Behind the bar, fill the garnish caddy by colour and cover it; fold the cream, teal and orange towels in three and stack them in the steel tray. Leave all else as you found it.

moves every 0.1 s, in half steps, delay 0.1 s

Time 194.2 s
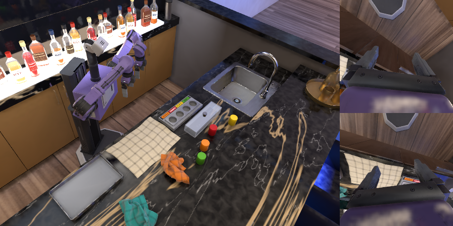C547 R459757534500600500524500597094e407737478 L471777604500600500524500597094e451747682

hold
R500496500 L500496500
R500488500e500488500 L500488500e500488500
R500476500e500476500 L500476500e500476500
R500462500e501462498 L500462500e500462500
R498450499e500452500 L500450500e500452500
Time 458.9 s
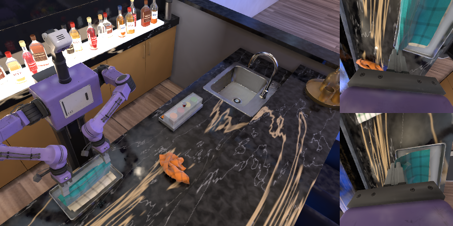C547 R408770368509593463425530559003e319722396 L447771413524595481428531562003e461716503

R533542471495500496500 L532544473495500496500
R525534478 L525534478
R518526484497500497500 L518526484497500497500
R510514492
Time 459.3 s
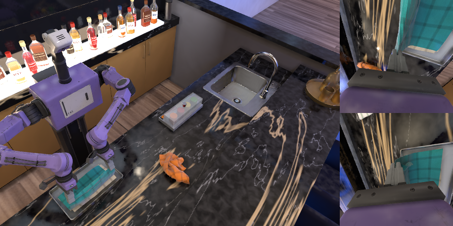C547 R413777363510592462426533559003e324723394 L452778408525594479429533562003e460721501

L506506496
hold
hold
hold
hold
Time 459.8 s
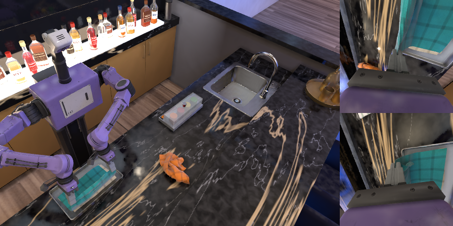C547 R414778362512591461427534559003e325724394 L453779407526594478429534561003e460722500

R500508500498500499500 L499508502498500499500
R497518501496500498500 L498518504497500497500
R492530507495498496500 L492530507495500496500
R485534513494498495500 L486534511496500494500
R478536519494498493500 L478536519494500493500
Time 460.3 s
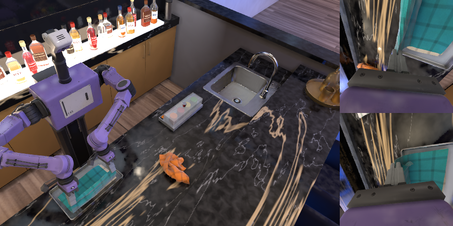C547 R414781363513591460427536558003e324725394 L452782408528593476429536561003e461723500

R475534522494500493500 L475534522494500493500
R473534525494500493500 L473534525493500492500
R473532525494500493500 L473532525494500493500
R473534525493498492500 L473532525493500492500
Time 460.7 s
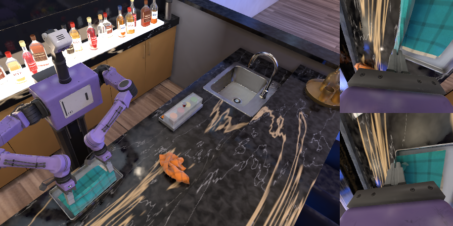C547 R410787366517589457428541556003e318729394 L448788411532591473431542559003e463724502

R473532525493498492500 L473532525494500493500e509512504
R471534524493498492500 L471534524494500493500e507512503
R471532524494500493500 L473534525494500493500
R471532524494500493500 L473532525493500492500
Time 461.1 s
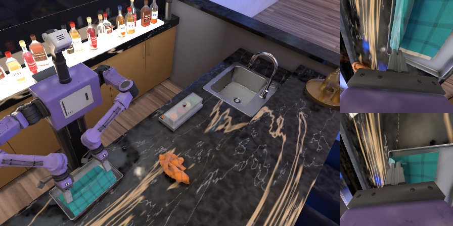C547 R404793371522586453430547553003e309735397 L443795416536588470433547558003e465726503

R473532525493500492500 L473532525493500492500
R473530525493498492500 L471530524493500492500
R471530524493498492500 L471530524493500490500
R471530526493498492500 L471528524493500490500
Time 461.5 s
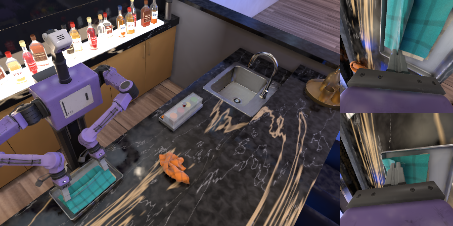C547 R400798374525583450431552551003e305739399 L439799419539586466435552556003e465726502

R471528526491498491500 L471528526492500490500
R473526525492500490500 L473526525492500490500
R475522522492500490500 L476524524491500491500
R481518518493500492500 L481516518493500492500
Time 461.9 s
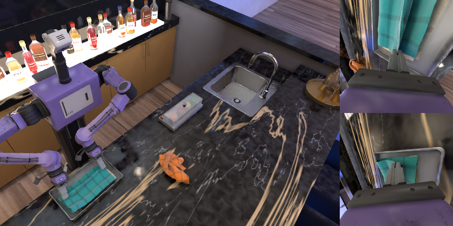C547 R395803379530578446434558548003e296746404 L434804424545581462439559553003e462726500

R485512513494498495500 L485512513
L492506507497500497500
hold
hold
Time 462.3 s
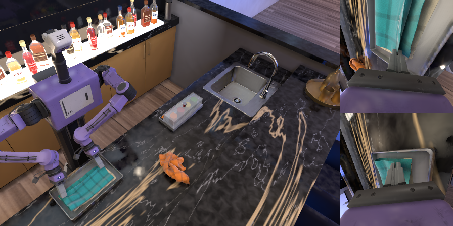C547 R393805380533576444435561546003e293748406 L432806425547579460440561551003e461726500

R500500500
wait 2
R496502505504502502500 L496502505502500501500
R492504507505502504515 L492502507505500504515
R493500506
R497498501503500503500 L499498502503500503500
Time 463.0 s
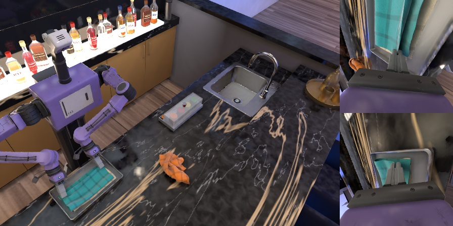C547 R392805381531578445435559547018e293748407 L431806426546580461440560552018e461726500

R503494499 L503494497
R503494497
hold
hold
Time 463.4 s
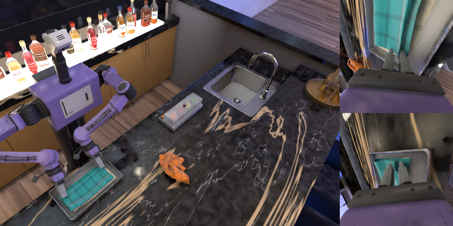C547 R393805381531578446434558548018e293748406 L431806426545581462439559553018e462726500

L500498500
hold
hold
R496494505507500503503 L495494506504500506503
R489484510515500507505 L488484512510500511505
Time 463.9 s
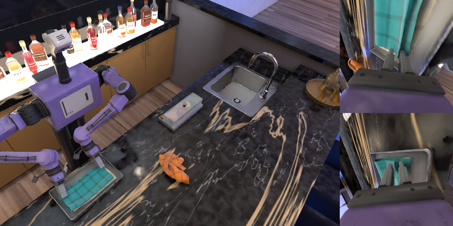C547 R392804381530579447434558548021e293748406 L431805426545581462439559553021e462726500

R483468514521500512500 L484468517516500518500
R482454516526500514500 L482456516519500522500
R485446513526500514500 L485446513519500522500
R489440510525500513505 L490442508518500519505
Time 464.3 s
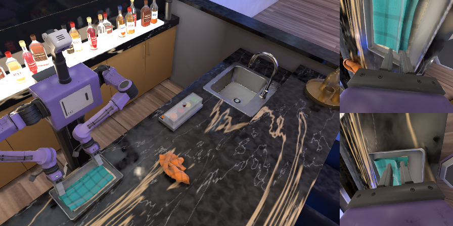C547 R390799383525586456431548554023e292748407 L429800428536588469434548557023e464725502

R495440506523500513500 L495440506516500518500
R498438504521500512503 L499438502514500517503
R504440500519500511500 L504438500513500515500
R510440498520500509503 L508440497513500515503
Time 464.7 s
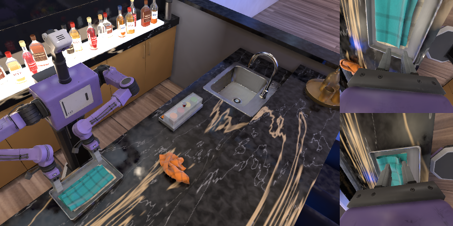C547 R389788384518593469428534560031e295744404 L428789429526594478429534561031e466721505

R516440494518500508500 L513442495511500514500
R519442493518500508503 L518442490511500514503
R523444488515500507500 L522444490510500511500
R525446487513500506500 L525446487509500509500
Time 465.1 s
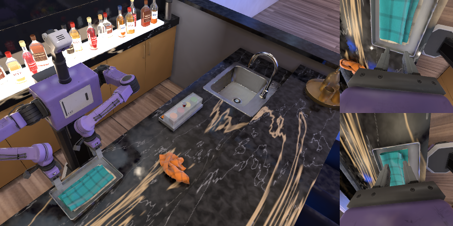C547 R391779383514597478426525563037e300739401 L430780428519597483427525563037e466719507

R526450486511500505500 L528452486507500508500
R526456486509500504503 L528458486506500507503
R521468488507500503500 L523468488
R518478490 L517476492503500503500
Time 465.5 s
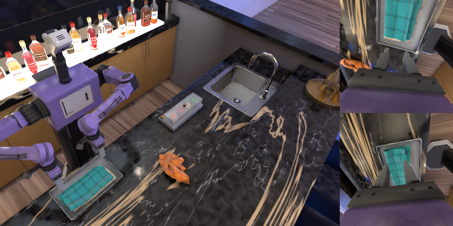C547 R396770380511598485426518564040e308731398 L435772425514598488426519564040e465716507

R510486493 L509486495
R503494497501500498500
hold
L500500500
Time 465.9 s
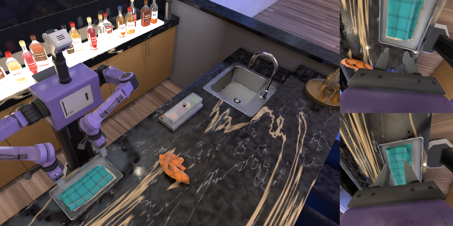C547 R397769380511598486426518564040e309730398 L436770425513598489426517564040e465715507

hold
hold
R505518498503500503505 L512500503499492502500
R509538495505500504513 L524498506499482502500
R513566491507500508500 L542496510498470505500
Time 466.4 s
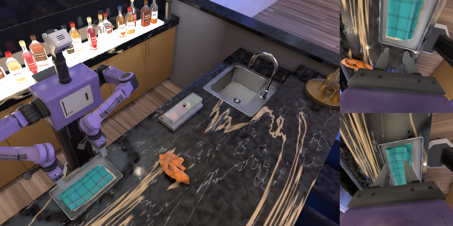C547 R397769379511598486426518564045e309730398 L436770425513598489425518564040e465715507

R518582489511500509508 L554496511499462506500
R519594487513500510500 L560496512499456508500
R521596488514500508507 L560496512499456508500
R518594489512500508500 L560496512497454507500
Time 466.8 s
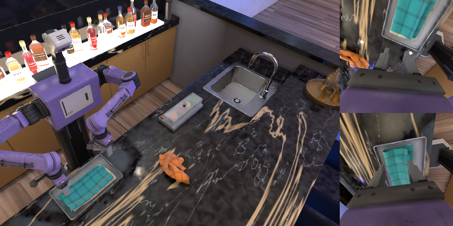C547 R400781378506599492425510565061e314730396 L444769427512599490414515548040e468716510

R517584488510500507500 L560496514497454507503
R513566491508500506500 L559498516499454506500
R510550493506500505500 L559498516499454506500
R506540496e511516494 L559498516499456506500
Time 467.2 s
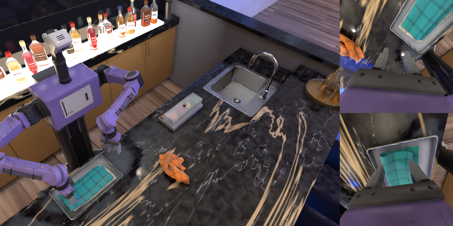C547 R403797375501600499425501566067e322731393 L455769429510599492403511520043e473717515

R503538499502500501503 L558498513498454505500
R500538500 L558498513499454506500
R500536500 L557500515499454506500
R500532500 L557498515499456506500
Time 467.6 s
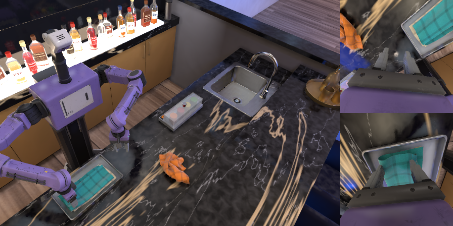C547 R404804375500600500425500566070e323734392 L465768431508599494401508493043e475718518

R500528500 L557500515500456504500
R499518502498500499497 L555500514498454504500
R500510500 L554500516500454504500
L552500515500454504500
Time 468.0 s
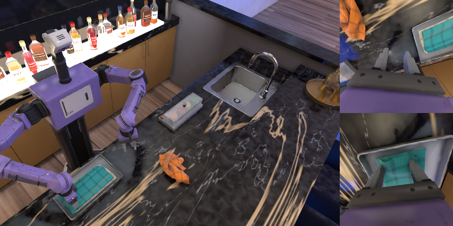C547 R404808375500600500424500566067e323735392 L475768434506600495406504468043e477719520

R500500500 L554500516500454504500
R500486500 L552504515500454504500
R500470500 L554506516498454504500
R500448500500500500503 L552510515500454504500
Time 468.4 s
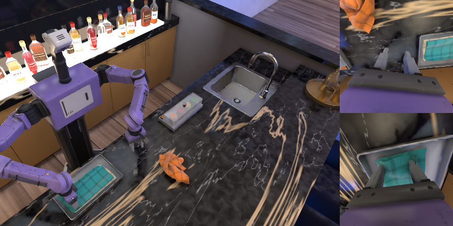C547 R404808375500600500424500566067e323735392 L482768436505600496416502446043e479720522

R499434502 L552512515500454504500
R498424504 L552516517501454503500
R499422506501500498495 L552520517501454503500
R498420510500502496500 L550526516501456503500
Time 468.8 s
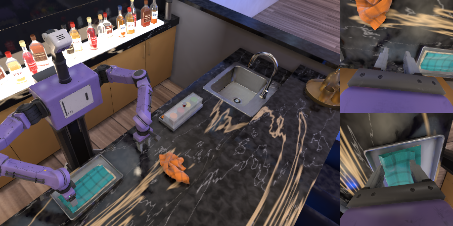C547 R404798375500600500425501566070e322732393 L491770439503600497433500426043e480722523

R496422514499502493496 L550528516501454503500
R494422519497504492500 L550530516499454502500
R494424524497504492495 L550532516499454502500
R492426527498506490500 L550534516501454503500
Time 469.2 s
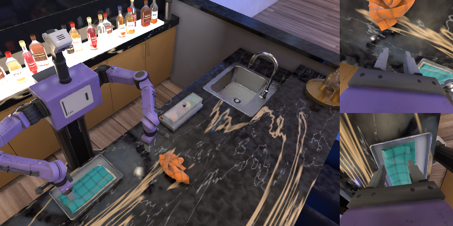C547 R403783378505600499426504567056e317729395 L501776442502600499458499409043e482726525

R493428530499506488496 L550536516501454503500
R493434530499506488500 L550538516501454503500
R492440527499504488500 L547538517502456501500
R494452524498504490500 L544538515502458501500
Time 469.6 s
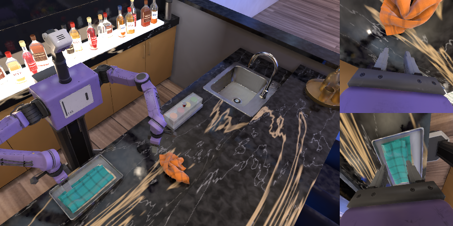C547 R402773382510599497428509569053e314729396 L508781444500600499480499402043e483729525

R494466519499504493500 L539534516502462501500
R497482512500502496500 L533528510500470500500
R498492505501500498497 L523520508500478500500
L514512504500486500500
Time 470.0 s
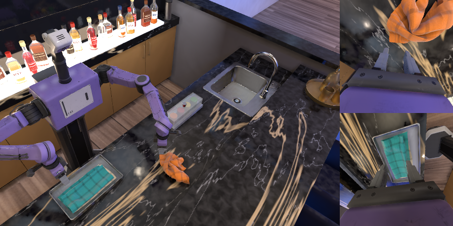C547 R401766385515599496430514570053e311729397 L515787447500600500503500400043e483732524

R500500500500500500500
hold
R500500500
hold
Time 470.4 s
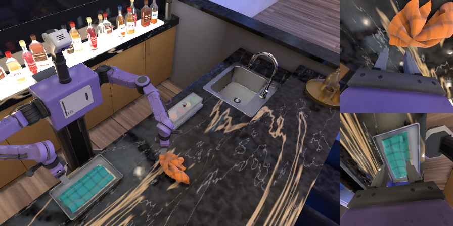C547 R401766385515599496430514570050e311729397 L517788447500600500509500400043e483733524

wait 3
L498512499
L496528498
L495550498
L495562498
L495572498
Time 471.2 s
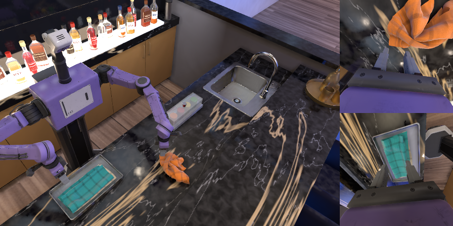C547 R401766385515599496430514570050e311729397 L516793447500600500509500400043e483735524

L494574499
L496570500e503542499
L497564501
L500550500
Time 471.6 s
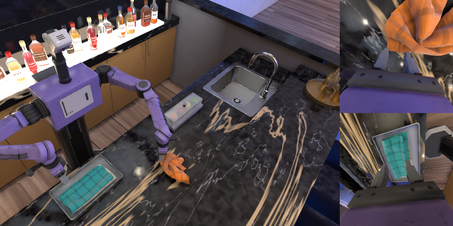C547 R401766385515599496430514570050e311729397 L515807447499600500509500400043e484743524

L500536500
L500520500
hold
L500502500
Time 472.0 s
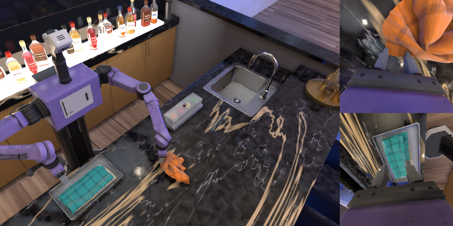C547 R401766385515599496430514570050e311729397 L515811447500600500509500400043e484746523

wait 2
L500502500
L500504500
L500506500
L499508502
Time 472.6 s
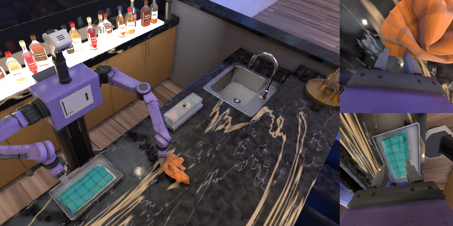C547 R401766385515599496430514570050e311729397 L515812446500600500509500400043e484746523

L499508502
L499510502
hold
hold
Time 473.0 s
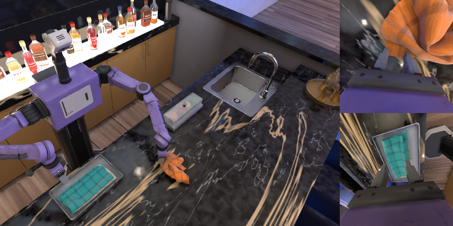C547 R401766385516599496430514570050e311729397 L515812446500600500509500400043e484746523

hold
L500508500
L500508500502500501490
L500508500502500501490
L501508503500500500495
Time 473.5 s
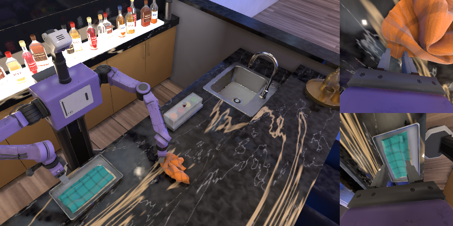C547 R400766386516599496430514570050e311729397 L515812446500600500509500400033e484746523

hold
hold
hold
L502508501502500501490
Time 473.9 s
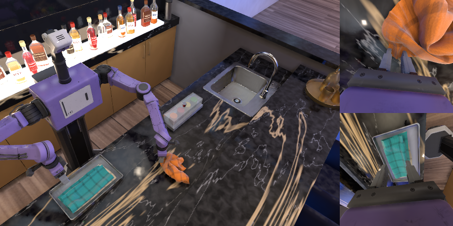C547 R400766385516599496430514570050e311729397 L515812446500600500509500400028e484746524

L502508501502500501490
L500510500502500501497
hold
L500508500
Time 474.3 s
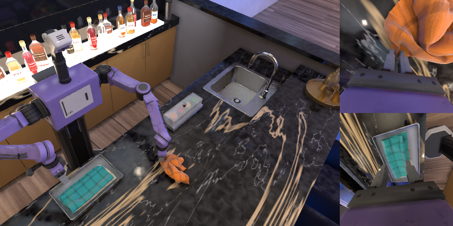C547 R400766386516599496430514570050e311729397 L515812446500600500509500400015e483746523

hold
L502508501499500502492
L501508503499500502493
L501508503499500502495
hold
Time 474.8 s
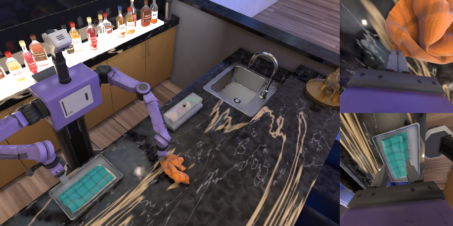C547 R400766386516599496430514570050e311729397 L515812446500600500509500400006e484746524

hold
hold
L500510500
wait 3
R509498504501500498500 L502488501502502501500
R515496511502502496500 L504466500500504500500
R526492521503502493500 L505430498499506497500
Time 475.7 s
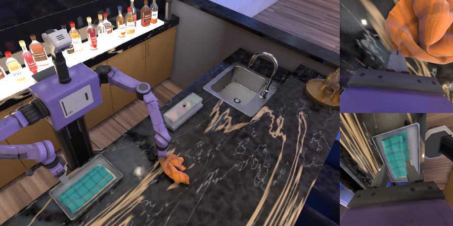C547 R401766386516599496430514570050e311729397 L515812447500600500509500400003e484745524

R531490529507504490500 L506404501497508497500
R534488535508504486500 L504388502497508497500
R536488536509504484500 L504384502497510497500
R540490538509504484500 L504384502498510495500
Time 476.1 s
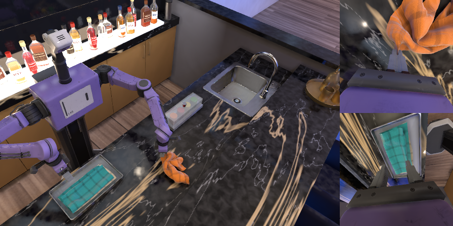C547 R405764390520598499432515572050e312728397 L516799446501600499505499400003e484739525

R542492539512504483500 L504384500496512494500
R543490541512504483500 L505386502495512491500
R544490544515504482500 L502384505495512491500
R545490547515504481500 L499386508494514489500
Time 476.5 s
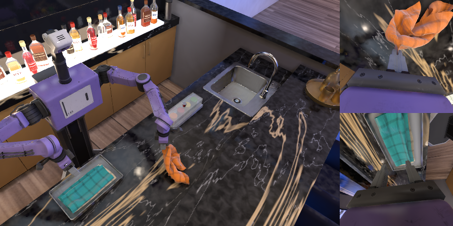C547 R413762397530595505436517575050e314728396 L517777447505600496498496400003e484727527

R548490548518504480500 L495386511494514489500
R550490549520506480500 L492388514493516486500
R549490551523506479500 L490386517494516484500
R550490554523506479500 L486388520493516481500
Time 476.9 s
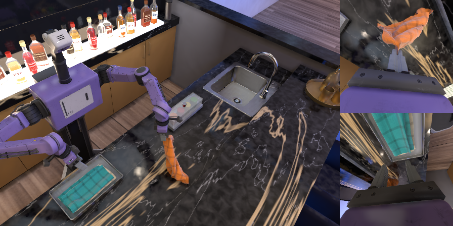C547 R421761405541590513440516578050e317728395 L516758448512599492489493401003e482718532

R550490554523506478500 L483388523493516481500
R550490554523506478500 L482390525494516480500
R549492553523506478500 L481390527496516480500
R547492552523504479500 L481390527498516481500
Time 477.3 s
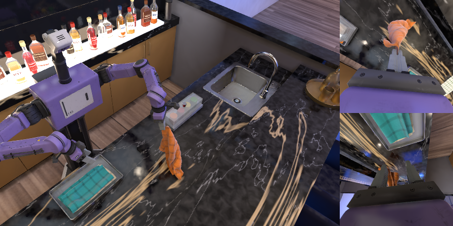C547 R430759414552582523444512582050e319729394 L514739452522597486479491403003e480709538

R545494551523504479500 L481390527498516481500
R546494549520502480500 L479390528499516482500
R546494549520504480500 L478390529499516482500
R544494548520504480500 L477392531500516485500
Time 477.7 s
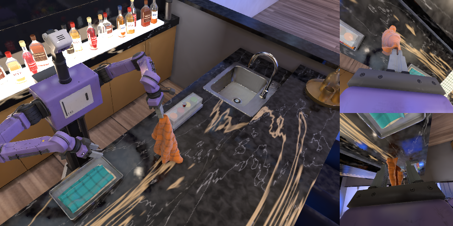C547 R436758421560574531447508584050e321730394 L511723456530594483471492405003e477702542

R542494548520504480500 L476392533500516485500
R542494548518502480500 L475394537501514483500
R542494548518502480500 L474394539501514483500
R540494547516502479500 L471396540501514483500
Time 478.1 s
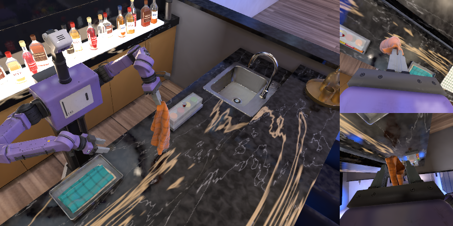C547 R444757429568563537449504586050e324731393 L507705461537591480461495408003e471694545

R538494546515502481500 L470398541503514484500
R536494541515502482500 L471404540505514485500
R534496537514502484500e525516494 L474414539504512486500
R526496529511502485500 L480432530503510488500
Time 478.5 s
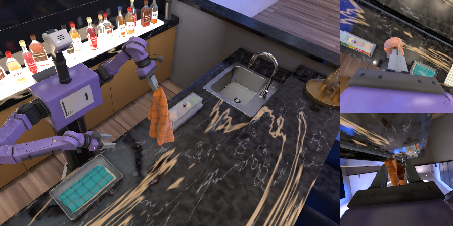C547 R451756437575552541451502587050e329732392 L502688468544587478454501411003e464687548

R519498522 L486450522503506493500
R511498514505500494500 L491472511502504495500
L495486506
hold
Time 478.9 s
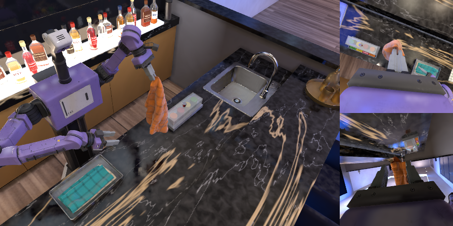C547 R454756442578544543451501587050e332734391 L499678473547585477450505414003e459683549

hold
hold
hold
L500500500
